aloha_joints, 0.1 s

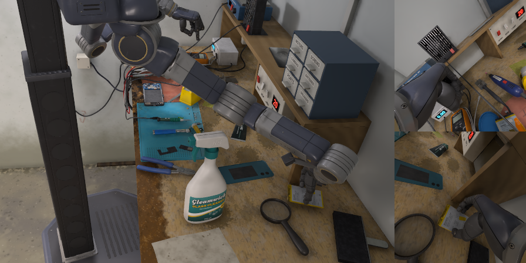R joints 27 59 61 47 -16 -105 -116, 477 -489 38, 0 1 -100, 60 80 1, 47, tips 14 16 124, 24 77 125, 7 79 125, -10 43 55, -22 42 51. L joints 88 35 -65 107 73 -67 -37, 483 295 173, 37 -21 -91, -78 45 -42, 0, tips 21 -44 81, 17 -48 125, 6 -44 75, -10 -40 66, -22 -38 60. Torso joints 550. Base. Camera -150 -1004 754, 37 72 -59, 91 -41 8
[1.535, 0.605, -1.131, 1.861, 1.275, -1.174, -0.651, 0.00, 0.021, -0.044, 0.081, 0.017, -0.048, 0.125, 0.006, -0.044, 0.075, -0.010, -0.040, 0.066, -0.022, -0.038, 0.060, 0.469, 1.032, 1.072, 0.815, -0.278, -1.836, -2.028, 0.49, 0.014, 0.016, 0.124, 0.024, 0.077, 0.125, 0.007, 0.079, 0.125, -0.010, 0.043, 0.055, -0.022, 0.042, 0.051, 0.550, 0.000, 0.000, 0.000]

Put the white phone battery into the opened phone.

[1.536, 0.605, -1.132, 1.861, 1.275, -1.174, -0.652, 0.00, 0.021, -0.044, 0.081, 0.017, -0.048, 0.125, 0.006, -0.044, 0.075, -0.010, -0.041, 0.066, -0.022, -0.038, 0.060, 0.459, 1.029, 1.079, 0.846, -0.275, -1.842, -2.011, 0.34, 0.016, 0.034, 0.121, 0.023, 0.068, 0.123, 0.006, 0.072, 0.123, -0.010, 0.043, 0.056, -0.021, 0.042, 0.051, 0.550, 0.000, 0.000, 0.000]
